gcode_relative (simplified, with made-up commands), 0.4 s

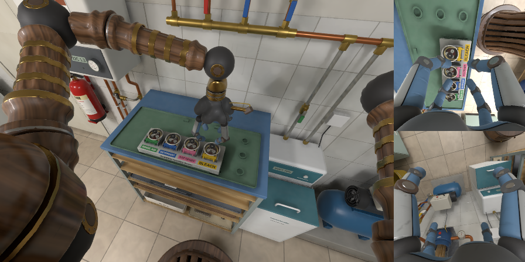R 516 -706 259, 0 0 -100, 84 54 0, 195, tips 0 -110 179, 109 0 179, 0 109 179, -109 0 179. L 526 102 222, 0 0 -100, -65 -76 0, 60, tips 0 40 179, 40 0 179, 0 -40 179, -39 0 179. Base. Camera 112 24 711, 63 21 -75, 32 -95 0

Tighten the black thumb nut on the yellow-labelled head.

M2
